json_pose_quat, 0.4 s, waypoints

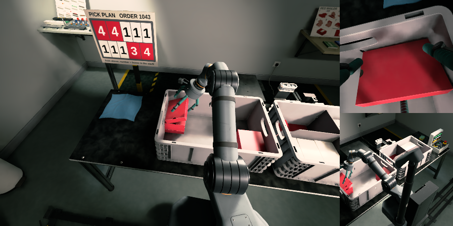R 678 246 183, -1 49 -87, 85 46 25, 128. Base. Head 10 49. Camera 17 183 871, 65 12 -75, 17 -98 0
{"arm": {"position": [0.678, 0.246, 0.183], "rotation": [0.130, -0.470, -0.845, -0.218], "gripper": 0.128}, "base": [0.000, 0.000, 0.000], "head": [0.175, 0.848]}

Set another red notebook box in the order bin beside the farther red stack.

{"arm": {"position": [0.677, 0.252, 0.147], "rotation": [0.118, -0.474, -0.850, -0.196]}}
